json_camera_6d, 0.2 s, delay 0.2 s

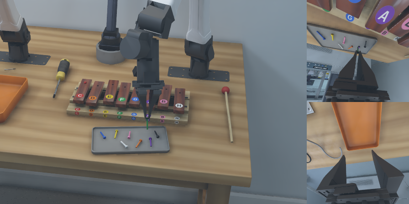R -479 -73 1357, -5 85 52, 99 10 -6, 75. L -16 33 1352, 1 100 5, 100 -2 10, 7. Camera 816, 4 -84 -54
{"right": {"position": [-0.479, -0.073, 1.357], "rotation": [0.104, -0.510, 0.854, 0.993, 0.099, -0.062], "gripper": 0.075}, "left": {"position": [-0.016, 0.033, 1.352], "rotation": [-0.097, -0.051, 0.994, 0.995, -0.018, 0.096], "gripper": 0.007}}

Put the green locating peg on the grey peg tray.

{"right": {"position": [-0.479, -0.073, 1.357], "rotation": [0.103, -0.511, 0.854, 0.993, 0.098, -0.062], "gripper": 0.075}, "left": {"position": [-0.018, 0.036, 1.350], "rotation": [-0.097, -0.042, 0.994, 0.995, -0.012, 0.097], "gripper": 0.006}}
